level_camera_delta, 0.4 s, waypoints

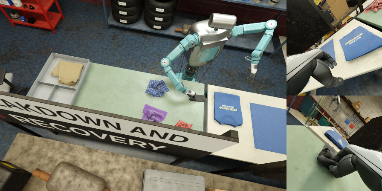R 586 1561 812, 28 96 -8, 92 -29 -26, 4, tips 17 42 122, 20 61 125, 4 62 124. L 1125 1362 971, 0 100 0, -13 0 99, 44, tips 15 -18 124, 21 -76 125, 4 -76 126. Base. Camera 1585, 4 89 46, 100 -5 0

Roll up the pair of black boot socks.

R474483501505496517496t501515494i500487495m500496499 L500500500500502500501t500499500i500501500m500501500 B500500500
